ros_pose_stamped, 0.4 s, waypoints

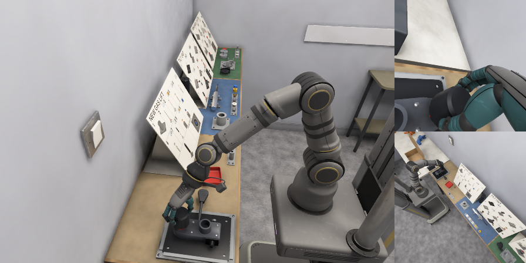R 479 165 97, 1 0 -100, 74 67 1, 47, tips 13 8 105, 21 66 105, 5 67 105. Base. Camera 371 668 807, 9 -79 -61, -99 -12 1
pose: {position: {x: 0.4788, y: 0.1653, z: 0.0973}, orientation: {x: 0.405, y: 0.914, z: 0.004, w: 0.005}}
gripper: {position: 0.0466}
thumb: {thumb_x: 0.0132, thumb_y: 0.0075, thumb_z: 0.1046}
index: {index_x: 0.0209, index_y: 0.0661, index_z: 0.1053}
middle: {middle_x: 0.0051, middle_y: 0.0675, middle_z: 0.1051}
base: {forward: 0.0000, left: 0.0000, turn_left: 0.000}

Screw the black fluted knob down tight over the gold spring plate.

pose: {position: {x: 0.4803, y: 0.1628, z: 0.0967}, orientation: {x: 0.616, y: 0.788, z: 0.002, w: 0.008}}
gripper: {position: 0.0319}
thumb: {thumb_x: 0.0140, thumb_y: 0.0272, thumb_z: 0.1018}
index: {index_x: 0.0194, index_y: 0.0549, index_z: 0.1035}
middle: {middle_x: 0.0047, middle_y: 0.0561, middle_z: 0.1023}
base: {forward: 0.0000, left: 0.0001, turn_left: 0.000}
